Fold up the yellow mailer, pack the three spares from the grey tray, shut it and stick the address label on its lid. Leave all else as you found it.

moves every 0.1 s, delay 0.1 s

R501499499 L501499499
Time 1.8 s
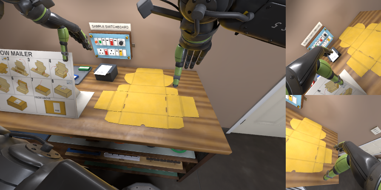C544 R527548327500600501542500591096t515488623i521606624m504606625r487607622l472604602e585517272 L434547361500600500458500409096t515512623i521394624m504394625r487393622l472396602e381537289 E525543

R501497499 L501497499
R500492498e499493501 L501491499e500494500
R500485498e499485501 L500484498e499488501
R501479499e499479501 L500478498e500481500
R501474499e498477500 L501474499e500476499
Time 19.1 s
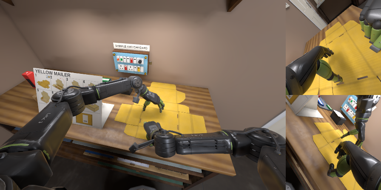C544 R505638318498599510477490597024t516519607i516574607m506544574r490540566l479539559e589587286 L512637359500600500400500506090t515505624i521401626m504400625r488400622l472401605e430576319 E512543

L500515497t500484501i500510501m500506500r500504500
L500511498t500497500i500503500m500504500
L500505499t500496500i500502500
Lt500487500i500506500m500506500
L498504499500500501500t500482500i500510500m500506500
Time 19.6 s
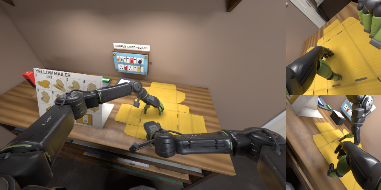C544 R505638318498599510477489597024t516519607i516574607m506544574r490540566l479539559e589587286 L513644359501600500400501506080t515499625i521406626m504402625r488403622l472403606e431580319 E512543

Lt500485500i500507500
R500501500 L499505498t500495500i500501500m500502500
R502509500 L500510498t500501500i500498500m500499500
R503517500 L500514498t500503500i500497500
R504521501 L499515498t500504500i500495500m500498501
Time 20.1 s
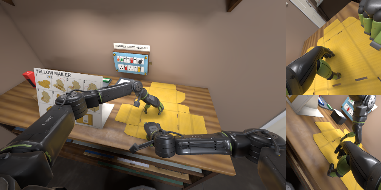C544 R506641319498599510477490597024t516519607i516574607m506544574r490540566l479539559e589588286 L513644360501600500400501505069t515494625i521412626m504407625r488403622l472403606e432580319 E512543

R503521502 Lt500504500i500493500
R503513505 Lt500505499m500498500
R502504508e501496502
R503500510 Lt499506499i499491499
R502500509
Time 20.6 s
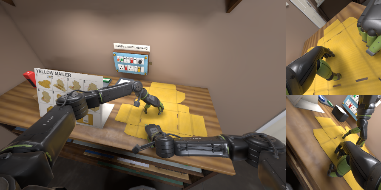C543 R507648322498599510477489597025t516519606i516574607m506544574r490540566l479539559e590591284 L513644360502600500400502505071t516495625i522414626m504405625r488403622l472403606e432580319 E512543

hold
R501500503
Rt500501500
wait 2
R501499505 L495515496
R501496507 L495515495
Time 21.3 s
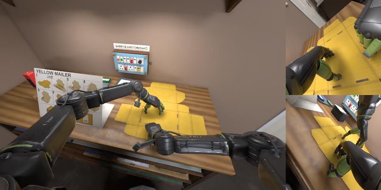C543 R507648323498599510477490597025t517519607i516574607m506544574r490540566l479539559e590590285 L514644360501600500400501505076t515497624i521407626m504406625r488403622l472403606e432580320 E512543

R501491508t499503499 Lt500505500e498503499
R501487507
R501485507t497505497 Li501498500
R501485508t496506497
R501485509
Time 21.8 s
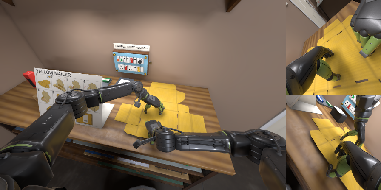C543 R507644324498600510476490597028t519516608i516574607m506544574r490540566l479539559e590588286 L514644360501600501400501505077t514497625i520406626m503406625r488403622l472403606e432579320 E512543

R502484511t495507496
R501487507499499500500t499500500
R501489506t501498501
R500493503
hold
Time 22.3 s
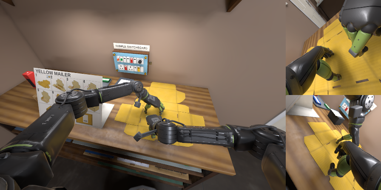C544 R508637328497600510476490597023t515521606i516574607m506544574r490540566l479539559e591584287 L514644359501600501400501505077t515497625i521405626m504406624r488403622l472403606e432579320 E512543

R499499500
hold
hold
hold
R499500500
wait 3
R496500483e499501500 L494514497
R493501468e498506498 L495514499
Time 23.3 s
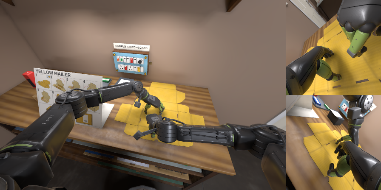C544 R508636328497600510476490597024t516520606i516574607m506544574r490540566l479539559e591583287 L514644359501600501400501505077t515497625i521405626m504406624r488403622l472403606e432579320 E512543

R494510474e497511496
R497518488
R499513497
R500505500
hold
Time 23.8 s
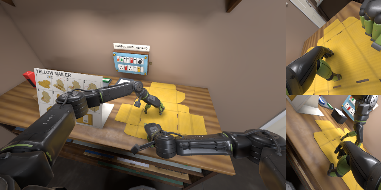C543 R506642319497599510476490597024t516520606i516574607m506544574r490540566l479539559e590588286 L514644360501600500400501505077t515498625i521405626m504406624r488403622l472403606e432579320 E512543

hold
R499512503 L494516498
R499522505 L494517498
R500516506
R502505509
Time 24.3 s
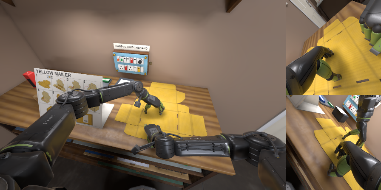C543 R506646320498600510476490597024t516520606i516574607m506544574r490540566l479539559e589591285 L514644360501600500400501505077t515498625i521405626m505406624r488403622l472403606e433579320 E512543

R502501510
R502501509t500499501e501496502
R501501506e501496502
hold
hold
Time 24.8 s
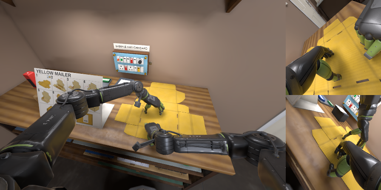C543 R506648323497600509476490597025t517518606i516574607m506544574r490540566l479539559e589590286 L514644360501600501400501505077t515498625i521405626m504406624r488403622l472403606e433579320 E512543

R502500507t499501500 L494518496
R502497510t499502500 L493518494
R502492510
R502488509
R502486509t497506497
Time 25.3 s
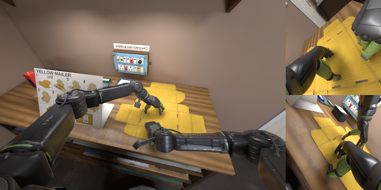C543 R507647324497600509476491597028t519516608i516574607m506544574r490540566l479539559e589589286 L514644360501600501400501505078t513498625i521405626m503406624r488403622l472403606e432579320 E512543

R502485509t496507496
R502485511t495508495
R502485512t495509495
R502485514
R501490508t500500501
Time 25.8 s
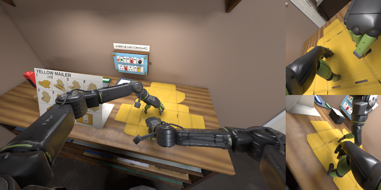C543 R507640328497599510476490597023t516521605i516574607m506544574r490540566l479539559e590585287 L514644360501600501400501505078t513498625i521405626m503406624r488403622l472403606e432579320 E512543

R500494504t501497502
R500497501
hold
hold
R496499482t500499500e500501500 L494517497
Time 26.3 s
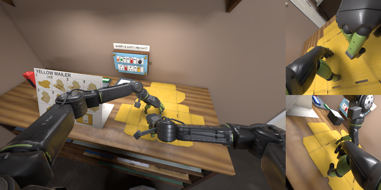C544 R508637329497600510476490597023t516520606i516574607m506544574r490540566l479539559e590583288 L514644359501600501400501505078t514498625i521405626m504406624r488403622l472403606e432579320 E512543

R493500467e498505499 L495517499
R494510474 L494517499
R497519488
R499514497
hold
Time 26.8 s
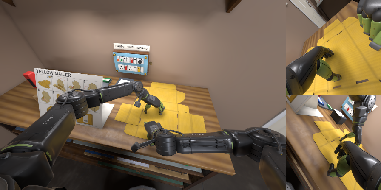C543 R506641320497599510476490597024t516520606i516574607m506544574r490540566l479539559e590587287 L514644360501600501400501505078t515498625i522405626m504406624r488403622l472403606e433579320 E512543

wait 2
R500500501
R500502501
R499512502 L494518498
R499521503
R500516506
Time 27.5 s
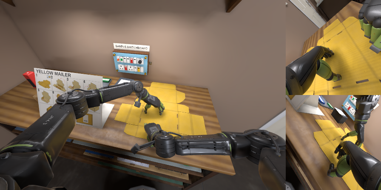C543 R506644320498599510476490597024t516520606i516574607m506544574r490540566l479539559e589589286 L514644360501600501400501505078t515498625i522405626m504406624r488403622l472403606e433579320 E512543

R501505509e500498501
R502501510e500495503
R502501509e501496502
R501501506
hold
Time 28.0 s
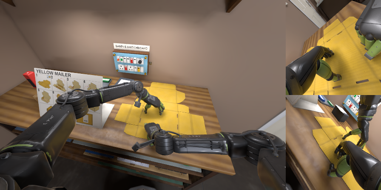C543 R506648323497600510476490597024t516519606i516574607m506544574r490540566l479539559e589589286 L514644360501600501400501505078t515499625i522405626m504406624r488403622l472403606e433579320 E512543

Rt500501500
hold
R501501503
R501499506t499502500 L494518496
R502496509t499502500 L493518493
R502492509
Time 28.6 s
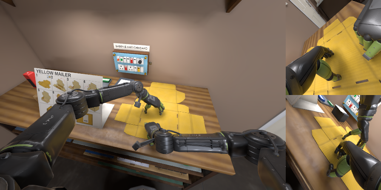C543 R506648324497600509476491597027t518517607i516574607m506544574r490540566l479539559e589589286 L514644360501600501400501505078t514498625i521405626m504406624r488403622l472403606e432579320 E512543

R501488508t498505498
R501485508t496506497
R501485509t496507497
R502485510t496508496
R502486512
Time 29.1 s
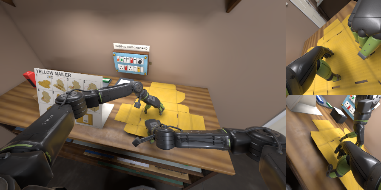C543 R506643325497600509476491597028t519515608i516574607m506544574r490540566l479539559e589586287 L514644360501600501400501505078t512498625i521404626m503406624r488403622l472403606e431579320 E512543

R502486513t495509495
R502487514t495509495
R502492512t495509494
Rt495508495
hold
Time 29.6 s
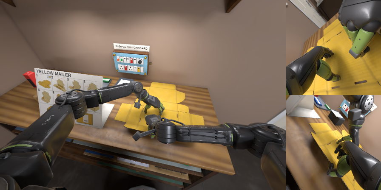C543 R507637328497600509476491597023t518521605i516574607m506544574r490540566l479539559e590583289 L514644360501600502400501505079t511498624i520404625m503405624r488403622l472403606e431579320 E512543

Rt497504498
Rt498503498 L494518496
Rt499502499
R501502507
R500497499t500501500e501497501 L494517496
R501494490e503498499
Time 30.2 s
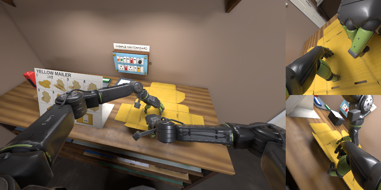C543 R507636328497600509476490597021t517523604i516574607m506544574r490540566l479539559e590583289 L514644360501600502400501505079t511498624i520404625m503406624r488403622l472403606e431579320 E512543

R515502483t501497502e517500489 L493516496
R534512482t500496502e532501477
R543518482e539502469
R543519482e538500466
R542519483t500499501e535498464
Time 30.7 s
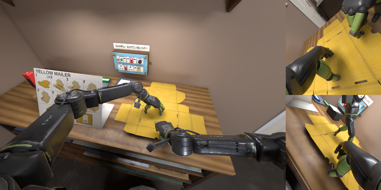C544 R522641319497599510476490597024t517520606i516574607m506544574r490540566l479539559e602582280 L513644359501600501400501505079t511498625i521404625m504405624r488403622l472403606e431579319 E512543

R539517486e531497464
R525511494500500500500e518497478
R509505503
R502502511
R501499515
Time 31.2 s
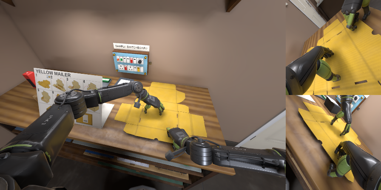C543 R536647316497599510476490597024t517519607i517574607m506544574r490540566l479539559e614581266 L513644359501600501400501505079t511498624i521404626m504406624r488403622l472403606e431579320 E512543

R501489513i500500501
R501479510
R501476510t499501499
R501476514e502483506
R502477519t499502499e500482508
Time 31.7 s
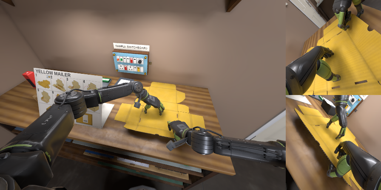C544 R537639322497599510476490597025t517518607i517574608m506544574r490540566l479539559e615577268 L513644359501600501400501505079t511498624i521404626m504406624r488403622l472403606e431579319 E512543

R503480523e499484508
R504486526t499502498e498487508
R504492528t499503498e496490509
R504498529
R504504528t499503498
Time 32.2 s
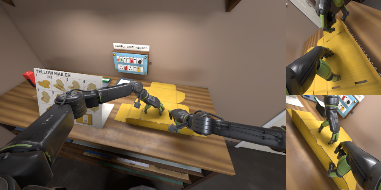C544 R539633333497600510476490597025t517518607i517574608m506544574r490540566l479539559e614569273 L513644359501600501400501505079t511498624i521404626m504406624r488403622l472403606e431579319 E512543

R504509524
R503512520501500500500
R502514515
R501513511
R501510507t500501500
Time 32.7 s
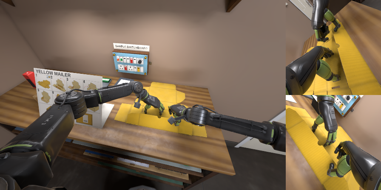C543 R541638346497599510476490597023t517520605i517574608m506544574r490540566l479539559e610571276 L513644359501600501400501505079t511498624i521404625m503406624r488403622l472403606e431579320 E512543

R500507504
R499495498
R497479490e506487497
R495466481e510480494
R494464474t499500500
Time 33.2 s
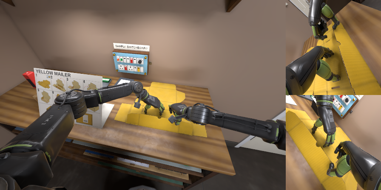C544 R541632343497599510476489597023t518521605i517574608m506544574r490540566l479539559e611569275 L514644359501600501400501505079t511499624i521404626m504406624r488403622l472403606e431579319 E512543

R496477481t499499501
R498492492
hold
hold
hold
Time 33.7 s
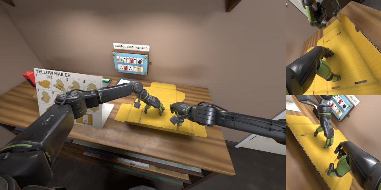C544 R540624337497599510476489597023t517520606i517574608m506544574r490540566l479539559e614564273 L513644359501600501400501505079t511499624i521404626m504405624r488403622l472403606e431579319 E512543

hold
R498499500
R498499500
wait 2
R510489484499495499500t498491507i498510509 L493515496
R522479468498490499500t499486514i498520517 L493514496
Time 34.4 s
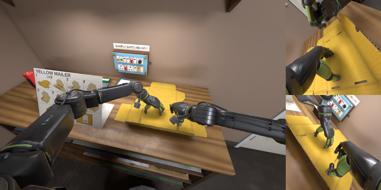C544 R540624337497599510476489597024t517520606i517574608m506544574r490540566l479539559e614564274 L513644359501600501400501505079t511499624i521404626m504405624r488403622l472403606e431579319 E512543

R528477460498488499500t498478516i499520515
R528482458498487499500t500483511
R528492458498487498500t502489504i501505501
R527501458498487498500t500497501
R526511459497488499500
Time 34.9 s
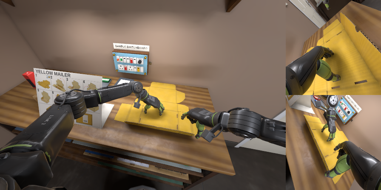C544 R554615317498600506456493589059t516496624i515597625m506544574r490540566l479539559e628556249 L513644359501600501400501505079t511498624i521404625m504405624r488403622l472403606e430579319 E512543

R525521464497488499500
R521534478498488499500
R515543493498488498500
R509540502498490498500e499503513
R505530507498493499500e498504516
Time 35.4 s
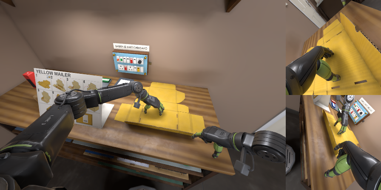C543 R566630302499600501436498577060t515496625i515598625m506544574r490540566l479539559e631558231 L513644359501600501400501505079t511498624i521404625m503405624r488403622l472403606e430579320 E512543

R506517517499496500500e497503519
R507508524
R506502526
R504500522
R503499520
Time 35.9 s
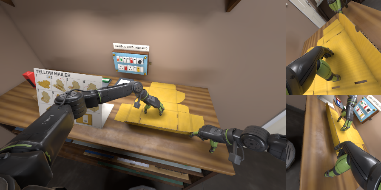C544 R570640311499600499431500572060t515496625i515598625m506544574r490540566l479539559e630559241 L513644359501600501400501505079t511498624i521404625m504405624r488403622l472403606e430579319 E512543

R502499520
R498500522
R493499525i499500501
R486497525
R480496522i499501500
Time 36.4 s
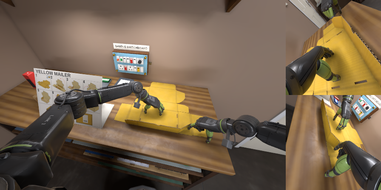C544 R570640323499600499431500572060t515496625i516598626m506544574r490540566l479539559e627560251 L513644359501600501400501505079t511498624i521404625m504405624r488403622l472403606e430579319 E512543

R474494515e489496525
R468491508
R466491499
R467492492i500504498
R471493485i500505497
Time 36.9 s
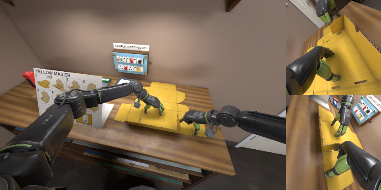C544 R556636329500600500431500572059t515496625i514595627m506544574r490540566l479539559e621559263 L513644359501600501400501505079t511498624i521404625m504405624r488403622l472403606e430579319 E512543

R475495481
R483498481i501504497
R491499484i501504498
R495499487
R496499490i501500500
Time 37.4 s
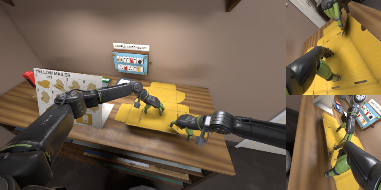C544 R546634322500600500431500572061t515496625i514600624m506544574r490540566l479539559e621560263 L513644359501600501400501505079t511498624i521404625m504405624r488403622l472403606e431579319 E512543

R498500495i501499501
R500499501i501498502
R507493514i501497502
R515486526i501496502
R521475524
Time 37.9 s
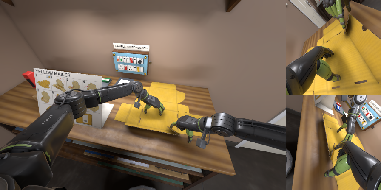C544 R547633321500600500431500572061t515496625i515601624m506544574r490540566l479539559e622560262 L513644359501600501400501505079t511498624i521404625m504405624r488403622l472403606e431579319 E512543

R522468515e505480491 Le500506498
R514477506i499500500
R504492501
hold
hold
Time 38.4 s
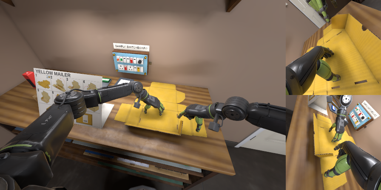C544 R555623328499600500431500572060t515496625i515598626m506544574r490540566l479539559e623553260 L513644359501600501400501505079t511498624i521404625m504405624r488403622l472403606e430579319 E512543

hold
R499499500
hold
R499498503t500505500i500494500
R501492516501498500500t500510498i500488495
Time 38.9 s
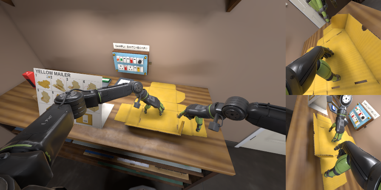C544 R555623328499600500431500572060t515496625i515599625m506544574r490540566l479539559e623553260 L513644359501600501400501505079t511498624i521404625m504405624r488403622l472403606e430579319 E512543

R504487530501497501500t500511493i500489493 L494513496
R508489537501497501500t500511488i501487483
R512494537502497501500t501511484i501489486
R516500536502497502500t501511488i501491490
R519505534502497502500t500506496i500498499m500500499e489513516
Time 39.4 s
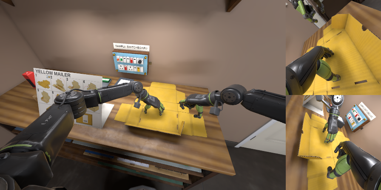C544 R559619343498600501427497569033t516512613i516578610m506544574r490540566l479539559e619554266 L513644359501600501400501505079t511498624i521404625m504405624r488403622l472403606e431579319 E512543

R521509532502496501500t500502498i500499500m500500501e488514516
R521513531502496500500t500503498i500497499m500500499e486516516
R519519528502497501500t501508497i502491497m500500498r500500498l500500498e483522519
R516523526502497501500t500501500i500500499m500501500r500500501l500500501e480523519
R511532519502497501500i499503501m500500501r500500501e480524515
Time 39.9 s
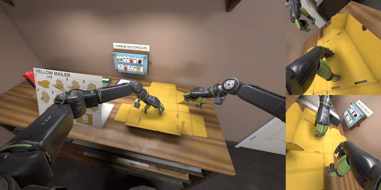C544 R570625361494600503423493563021t516521606i517572607m506544573r490540565l479539559e612563275 L513644359501600501400501505079t511498624i521404626m504405624r488403622l472403606e430579319 E512543

R506535513502497501500l500500501
R504531508502498500500t500498500
R501523505502498500500
R500512502
hold
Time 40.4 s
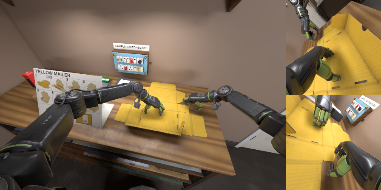C544 R574641368491599506420489559024t516520607i516574608m506544574r490540566l479539559e602575282 L513644358501600501400501505079t511499624i521404626m504405624r488403622l472403606e430579319 E512543

hold
hold
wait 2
R499498500
hold
hold
